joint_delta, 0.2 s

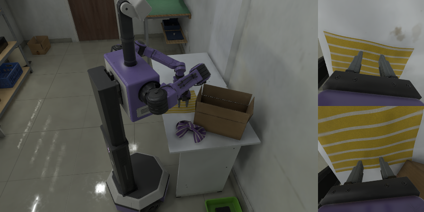R joints 98 -8 42 81 97 52 -2, 438 42 43, 0 0 -100, 91 -42 0, 48. L joints 68 43 85 87 51 82 90, 515 210 43, 0 0 -100, 91 -42 0, 48. Torso joints 800. Base. Camera -275 -878 1102, 36 64 -68, 87 -49 -1

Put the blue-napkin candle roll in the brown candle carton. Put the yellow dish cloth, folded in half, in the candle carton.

R500500500500500500501500 L500498500497501500499500 B500500500
